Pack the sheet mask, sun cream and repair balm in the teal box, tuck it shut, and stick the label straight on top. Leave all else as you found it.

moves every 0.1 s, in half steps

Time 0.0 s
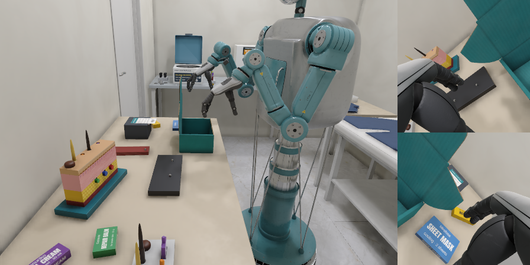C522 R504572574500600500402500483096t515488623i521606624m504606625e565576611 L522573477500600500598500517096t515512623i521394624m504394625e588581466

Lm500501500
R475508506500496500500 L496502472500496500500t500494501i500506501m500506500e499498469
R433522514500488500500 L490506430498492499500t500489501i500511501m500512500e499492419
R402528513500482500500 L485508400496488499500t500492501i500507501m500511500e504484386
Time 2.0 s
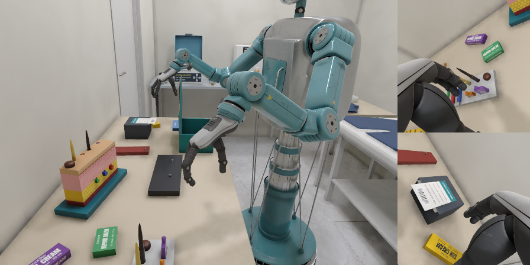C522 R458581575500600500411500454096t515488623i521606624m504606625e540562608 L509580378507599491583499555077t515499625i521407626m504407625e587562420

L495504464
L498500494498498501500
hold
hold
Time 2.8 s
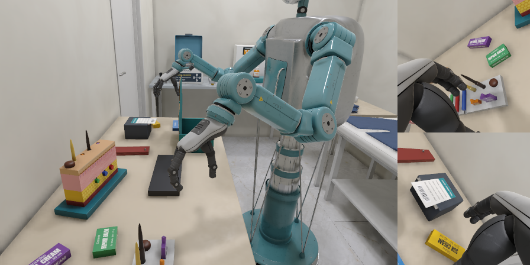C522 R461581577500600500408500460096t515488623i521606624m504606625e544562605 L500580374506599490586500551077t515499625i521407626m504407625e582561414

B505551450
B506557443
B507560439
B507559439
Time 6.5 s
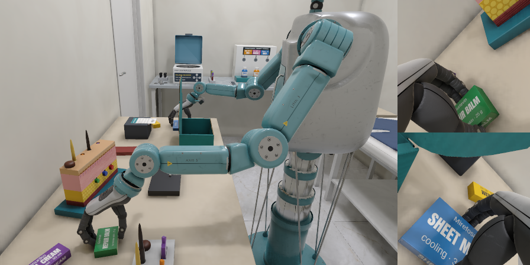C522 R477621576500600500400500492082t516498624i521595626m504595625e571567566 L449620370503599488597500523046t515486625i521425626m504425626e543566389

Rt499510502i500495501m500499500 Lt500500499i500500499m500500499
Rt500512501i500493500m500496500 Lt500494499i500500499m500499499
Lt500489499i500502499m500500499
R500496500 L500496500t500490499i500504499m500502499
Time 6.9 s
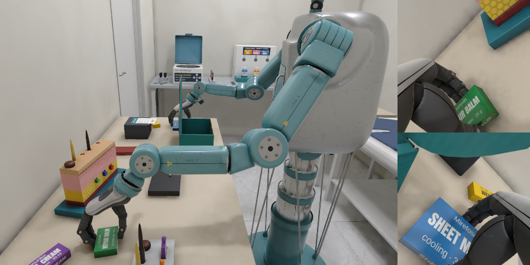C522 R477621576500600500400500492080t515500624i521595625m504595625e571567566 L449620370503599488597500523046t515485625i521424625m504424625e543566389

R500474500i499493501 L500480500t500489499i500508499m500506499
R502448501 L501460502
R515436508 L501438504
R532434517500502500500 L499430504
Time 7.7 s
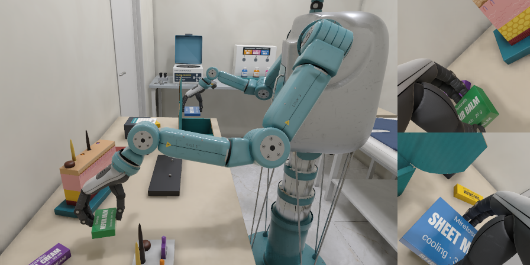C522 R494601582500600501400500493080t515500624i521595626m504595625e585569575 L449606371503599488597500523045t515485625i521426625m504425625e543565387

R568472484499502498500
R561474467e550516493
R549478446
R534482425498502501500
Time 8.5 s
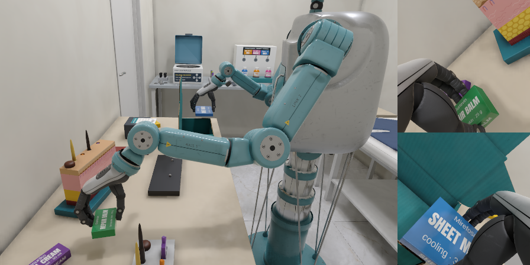C522 R508592552500600500400500495080t515500624i521595626m504595625e596576566 L449606371503599488597500523045t515485625i521426625m504425625e543565387

R482486391500500500500
R478486390
R477486388e450504446
R477488396500502500500e449494469
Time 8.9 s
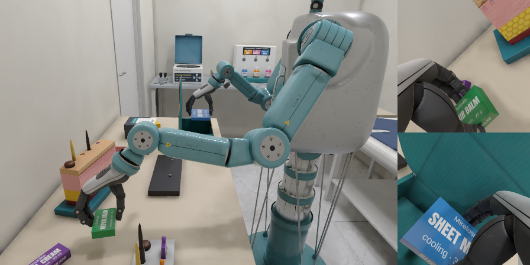C522 R503590528500600500400500496080t515500624i521595626m504595625e586578555 L449606370503599488597500523045t515485625i521426625m504425625e543565387

R487492435e466490491
R496498478
hold
R501500502
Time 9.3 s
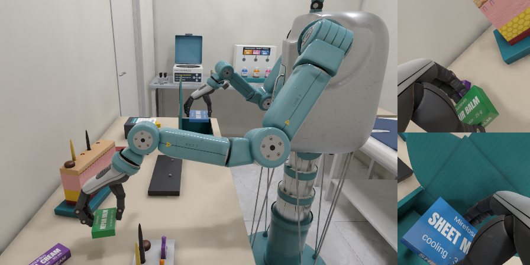C522 R502589523500600500400500497080t515500624i521595626m504595625e582577553 L449606371503599488597500523045t515485625i521426625m504425625e543565387

hold
hold
R498530501
R498560501
R498574501
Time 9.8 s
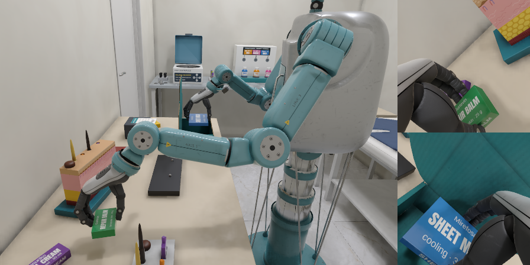C522 R502595523500600500400500497080t515500624i521595626m504595625e584578553 L449606371503599488597500523045t515485625i521426625m504425625e543565387

R496572501
R496572499
R498568499
R498556501 Lt501489499i499507499
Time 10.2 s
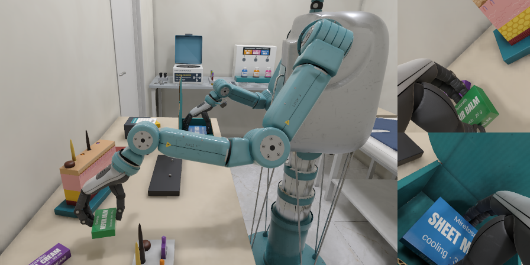C522 R501610523500600500400500497080t515500624i521595626m504595625e590580553 L449606371503599488597500523045t515485625i521426625m504425625e543565387

R498546501
R500536500
R500528500
R500516500
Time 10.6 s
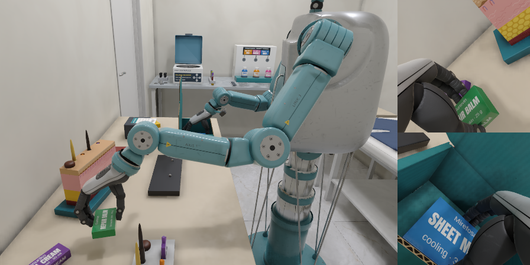C522 R501618523500600500400500497080t515500624i521595626m504595625e591580552 L449606371503599488597500523045t516485625i521426625m504426625e543565387

hold
hold
hold
R500502500t500505501i500496501m500498500 L500458500
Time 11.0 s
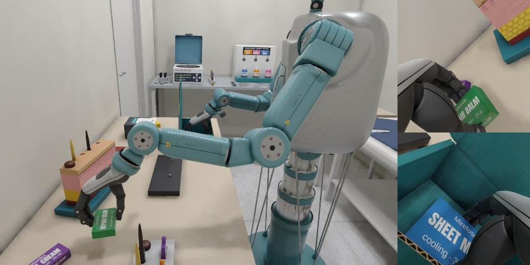C522 R501619523500600500400500497080t515500624i521595626m504595625e592580552 L449606371503599488597500523045t516485625i521426625m504426625e543565387

Rt499500500i500499500m500499500 L500416500
Rt500499500i500501500m500501500 L500394500
Rt500499500i500502500m500502500 L500398500
Rt500499500i500503500m500503500 L500398500
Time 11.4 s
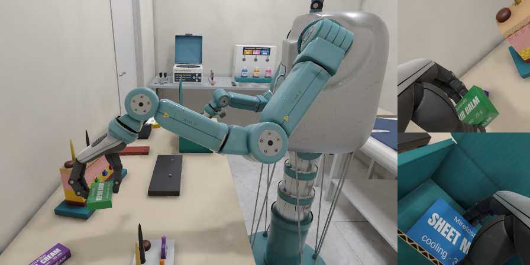C522 R501620523500600500400500497084t515498624i521597626m504597625e592580552 L449584370502599488597501523045t516485625i521426625m504426625e540561384

R500496500t500498500i500503500m500503500 L500406500
R500486500t500495500i500503500m500504500 L500440500
R500468500 L500478500
R502438501i500501500
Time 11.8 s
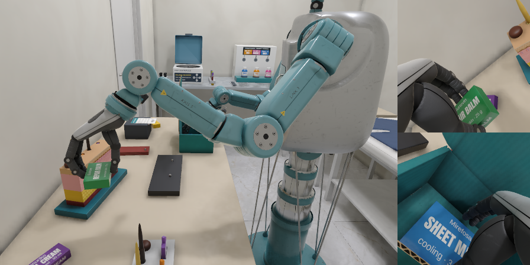C522 R501616523500600500400500497092t515493624i521600626m504601625e591580552 L449573371503599488597500523045t516485625i521426625m504426625e536557382

R507414504
R513412517
R517426535
R520452561
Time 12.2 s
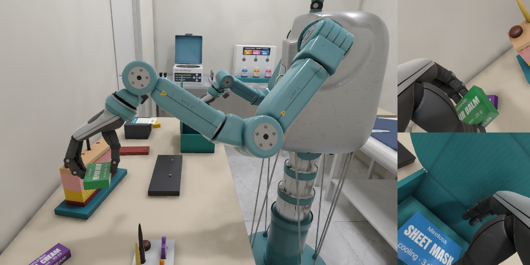C522 R504598528500600500400500497093t515493624i521601625m504601625e589579556 L449574370503599488597500523045t516485625i521426625m504426625e536557382

R523474583
R522488596
R518492601
R511494605
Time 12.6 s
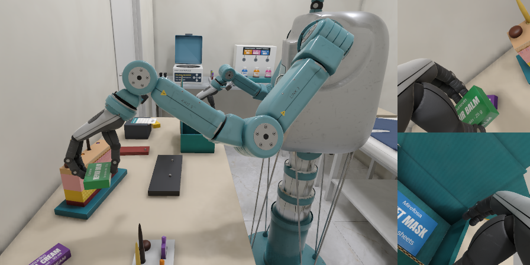C522 R508595548500600500400500496093t515493624i521601625m504601625e595575568 L449574370503599488597500523045t516485625i521426625m504426625e536557382

R505498609
R498500611 Lt499489498
R489500610
R480498608
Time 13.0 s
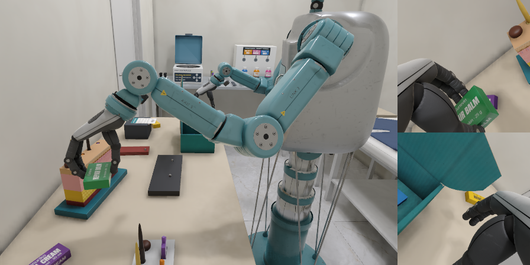C522 R507595571500600500400500496093t515493624i521601625m504601625e599569579 L449574370503599488597500523045t515486624i521426625m504426625e536557382

R474498610
R472500609
R467500606
R461500606500502500500
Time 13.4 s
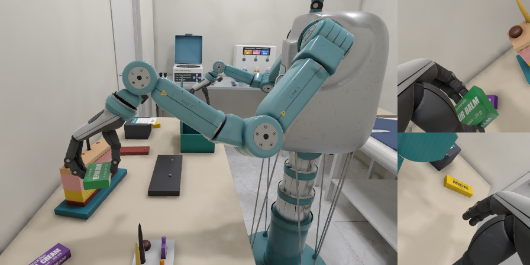C522 R500595594500600500400500496093t515493624i521601625m504601625e594563586 L449574370503599488597500523045t514486624i521426625m504426625e536557382

R460500597
R474500560
R492500521
hold
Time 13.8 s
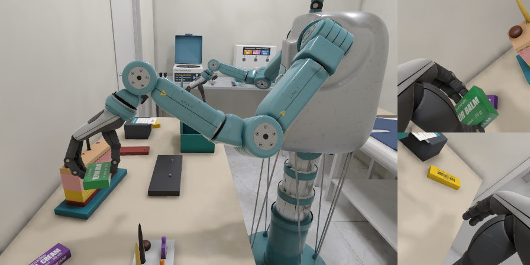C522 R495595605500600500400500497093t515493624i521601625m504601625e587558589 L449574370503599488597500523045t514486624i521426625m504426625e536557382

hold
Lt501488499i500506499 B500499501
B500494508
B500486521
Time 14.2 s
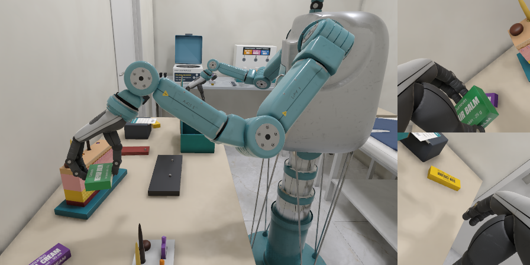C522 R494595605500600500400500496093t515493624i521601625m504601625e586558590 L450574370503599488597500524045t515486624i521426625m504426625e537557383

B500476535
B501467548
B502460558
B502455566
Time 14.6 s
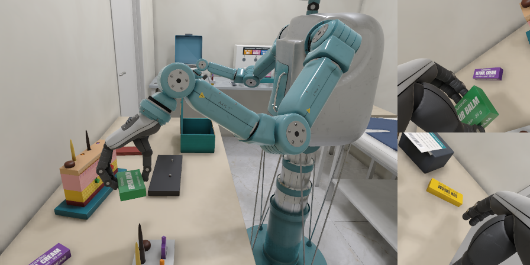C522 R477595601500600500402500480093t515493624i521601625m504601625e573558599 L471574362504599489592500540045t515486624i521426625m504426625e552557387

B502451571
R500500500 B502451572
B503452570
B502456565
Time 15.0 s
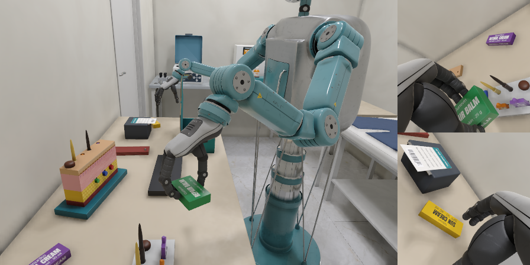C522 R458595592500600500408500462093t515493624i521601625m504601625e549558610 L498573357506599490583500556045t515486624i521426625m504426625e575557399

B502462557
B501469546
B501477533
B500487519
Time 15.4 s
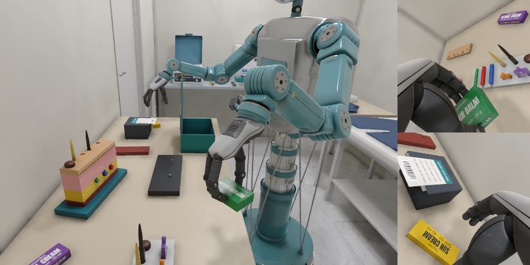C522 R444595583500600500415500448093t515493624i521601625m504601625e532558614 L519573357508599491573500568045t515486624i521426625m504426625e589557410

hold
hold
hold
hold
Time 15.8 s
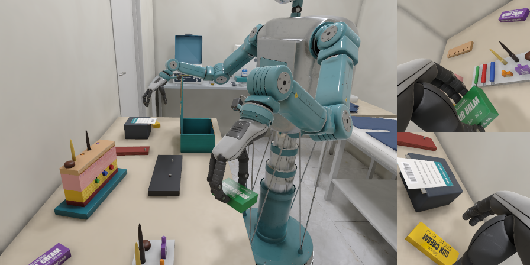C522 R444595583500600500415500448093t515493624i521601625m504601625e531558615 L520574356508599491573500569045t515486624i521426625m504426625e590557410

hold
hold
hold
R492532494t500504500i500496500m500496500
R481564487t500510500i500490500m500490500 Lt502489499m500506498
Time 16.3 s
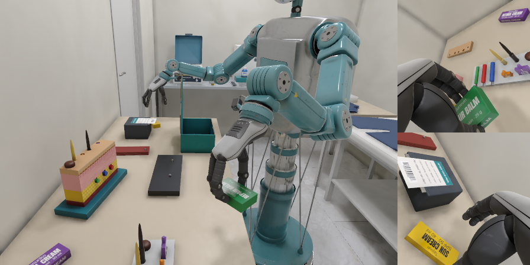C522 R443597582500600500415500448091t515494624i521599626m504600625e531559614 L520574356508599491573500569045t515486624i521426625m504426625e590557410

R479576485t500511500i500489500m500488500
R481568487t500503500i500499500m500499500
R489560491t500499500i501500500m500499500
R494550495t500500499i500501500
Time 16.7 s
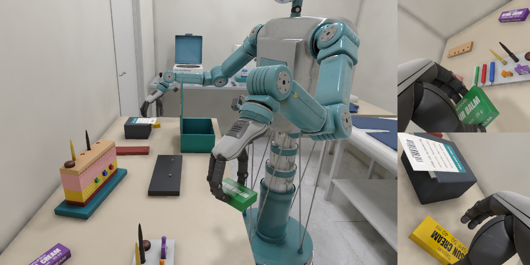C522 R440612580501600500415501447076t515501625i521592626m504593625e529561607 L520574356508599491573500569044t516486624i521426625m504426625e590557410

R498544499t500506500i500496500m500496500
R500540500t500501500i500499500m500498500
R500524500t500502500 Lt499488499m501505499
R500508500t500506500i500498500m500498500
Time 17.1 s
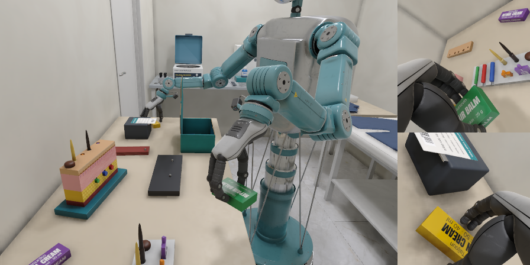C522 R439620579500600500415500447071t515504624i521590626m504590625e528562604 L520574356508599491573500569044t516486624i521426625m504426625e590557410

Rt500501500i500501500m500499500
Rt500504500i500497500m500497500
R500500500t500502500i500499500
Rt500508500i500493500m500492500
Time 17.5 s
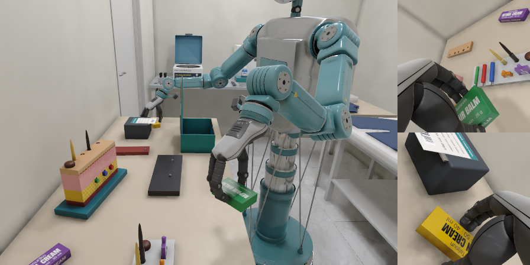C522 R439620579500600500415500447064t515509624i521588626m504587625e528562604 L520574356508599491573500569045t515486625i521426625m505426625e590557410

Rt500511500i500489500m500488500
Rt500511500i500490500m500488500
Rt500510500i500489500m500488500
Rt500509500i500487500m500488500
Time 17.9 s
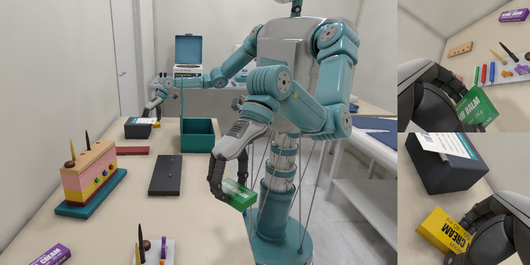C522 R439620579500600500415500448038t515521625i521574626m504573626e528562604 L520574356508599491573500569045t515486625i521426625m505426625e590557410

Rt500502500i500487500m500494500
Rt500501499i500499499m500499499
Rt500507498i500499498m500499498
Rt501513497i500498498
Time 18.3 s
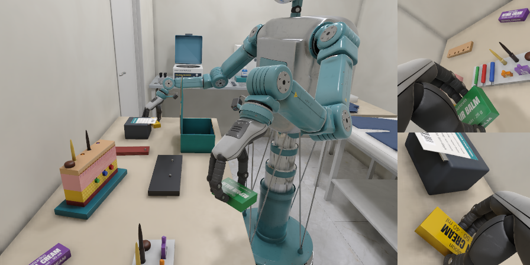C522 R439620579500600500415500448036t515520624i521572625m504571625e528562604 L520574356508599491573500569045t515486625i521426625m505426625e590557410

R500496500i500496499m500497499 L500500506
R500474500i499494499m500495499 L502504541500506500500
R502452501 L504508582500512500500
R515440502 L504510603500514500500
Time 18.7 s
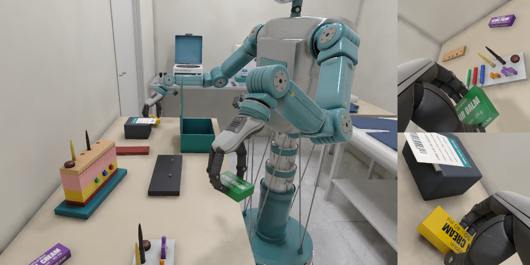C522 R440613579500600500415500448035t516522624i521572625m504571625e529561606 L520575368507599490576501565045t515486625i521426625m505426625e592560413

R532442503500498500500 L504510605500512500500
R556452506500494500500 L504510603502514499500
R578464508500492500500 L504510603502514499500
R595474509500492500500 L502510604502514499500
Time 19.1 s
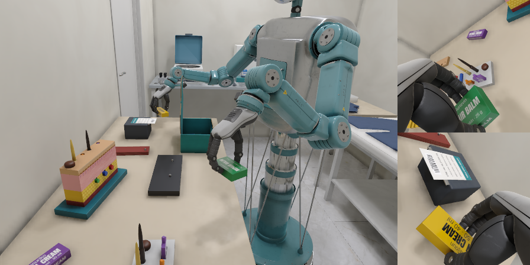C522 R453604581499600501417500444035t516522624i521572625m504571625e538562616 L521577390506599490582501557045t515486625i521426625m505426625e596568420

R603480509498490499500 L504510603500514500500
R604482507498490499500 L504510603502514499500
R604482505499490498500e581494547 L504512603501512498500
R602482499499488498500t499509499i500494499e578494537 L502510604501514498500
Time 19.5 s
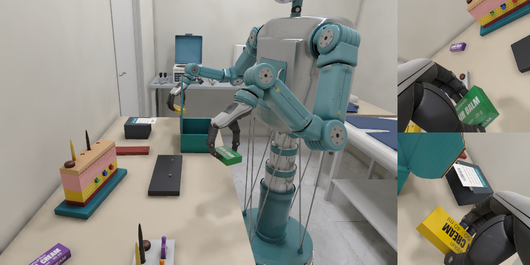C522 R472600582499600500421500439035t516522624i521572625m504571625e555562628 L521579409506599489587500550045t515486625i521426625m505426625e598573428

R599482489499486498500 L504510603500514500500
R594480478499484498500 L503510601500514500500
R589480469499482498500 L503512601502514499500
R585480456499480498500 L503510601502514499500
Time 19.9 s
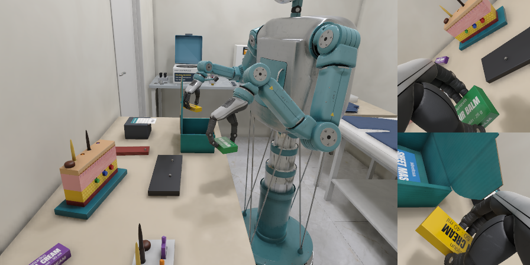C522 R495595577500600500429500429035t515521624i521571625m504571625e568560633 L522581433505599489592500539045t515486625i521426625m505426625e599577436

R580478445500478500500 L504510603500512500500
R570478435500476500500 L504510603500514500500
R559478426499474498500 L501510596502514499500
R546478417499470498500e463516480 L501506560
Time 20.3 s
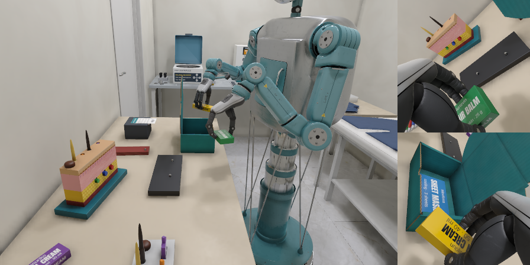C522 R509591563500600500443500418035t515521624i521571625m504571625e570560634 L523583454503599488595500530045t515486625i521426625m505426625e597580445

R534478413499468498500e445524468 L501502523
R521480408500466500500e429528457
R507480406500464500500e416530444
R494480404498462499500e411528426
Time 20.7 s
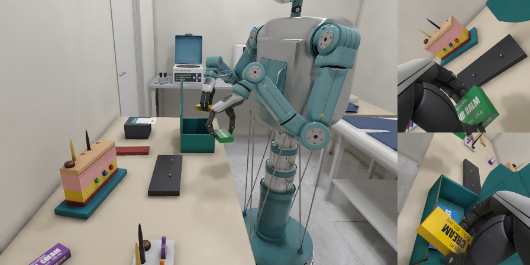C522 R513587544499600501466501406035t515521624i521571625m504571625e556565624 L523583455504599489595500530045t515486625i521426625m505426625e597580446

R485482400498460499500 L499500498
R480482397500460500500
R475482397500460500500
R474482397498458501500
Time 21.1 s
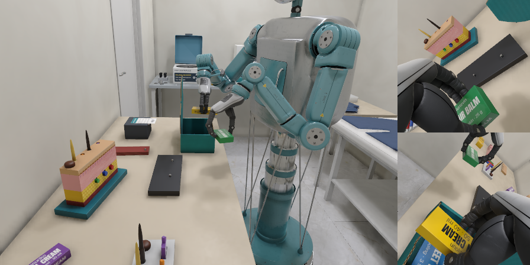C522 R508583522500600501495501400035t515521624i521571625m504571625e537568605 L523583455504599489595500530045t515486625i521426625m505426625e597580446

R475482403498462501500
R484488438498476501500
hold
hold
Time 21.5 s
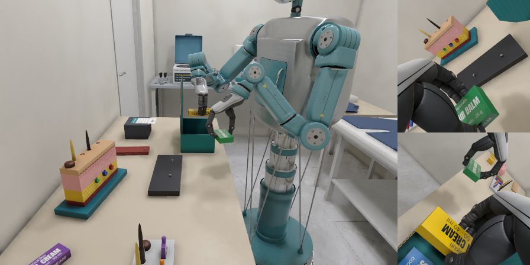C522 R506581511500600500510500401035t515521624i521571625m504571625e528566591 L523583455504599489595500530045t515486625i521426625m505426625e597580446

Rt501511498
B500501499
B500502490
B499505473
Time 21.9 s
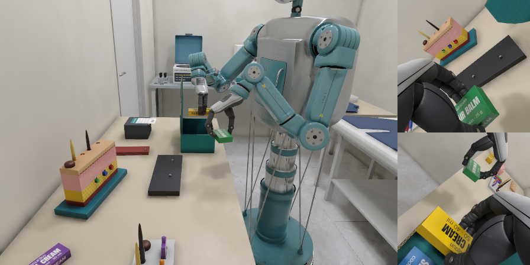C522 R506581513500600500508500400035t515521624i521571625m504571625e529566592 L521583456503599489596500528045t515486625i521426625m505426625e596580446

B499508456
R502498499 B499510444
B499511439
B499510443
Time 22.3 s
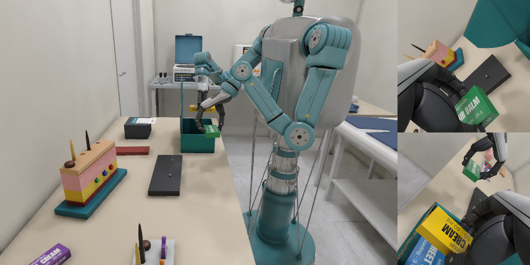C522 R507581526500600500491500400035t515521624i521571625m504571625e542566599 L512583467502599488599500512045t515486625i521426625m505426625e585580444

B499508453
B499505468
Lt501489498m499505498
hold
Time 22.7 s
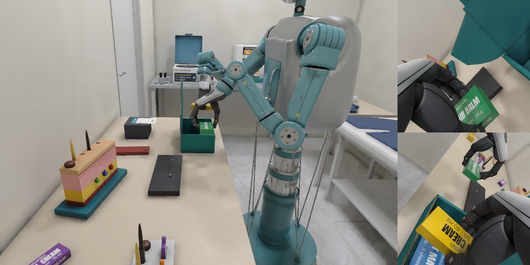C522 R508581532500600500483500402035t515521624i521571625m504571625e551566603 L509583473501599488600500504044t515486624i521426625m504426625e578580445

hold
hold
R500500500
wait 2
R475534501
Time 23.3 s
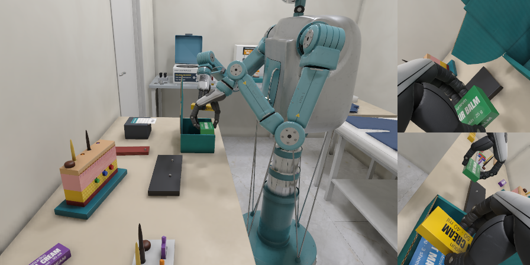C522 R508581531500600500483500401035t515521624i521571625m504571625e550566603 L509583473501599488600500504044t516486624i521426625m503426625e579580445

R455570503
R461584503
R480580502500498500500
R492578500
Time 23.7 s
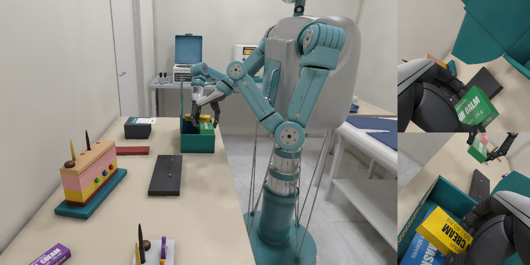C522 R501597532500600500484500401035t515521624i521571625m504571625e552568602 L509583473501599488600500504044t516486624i521426625m503426625e579580445

R496576501
R498566501
R498552501
R498540501 Lt499488499
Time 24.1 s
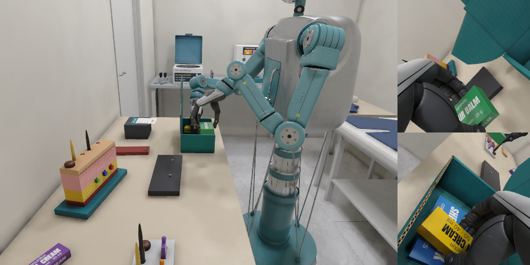C522 R500611532500600500484500401035t515521624i521571625m504571625e556570600 L509583473501599488600500504044t516486624i521426625m503426625e579580445

R500532500
R500518500
R500506500
hold
hold
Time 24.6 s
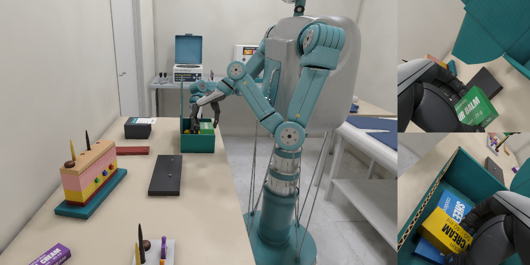C522 R500615532500600500484500401035t515521624i521571625m504571625e557571600 L509583473501599488600500504045t515486624i521426625m503426625e579580445

R500500500t500505499i500497499m500498499
R500502500t500499500i500499500m500499500
Ri500501500m500501500
Rt500499500i500502500m500502500
Rt500499500i500503500m500503500
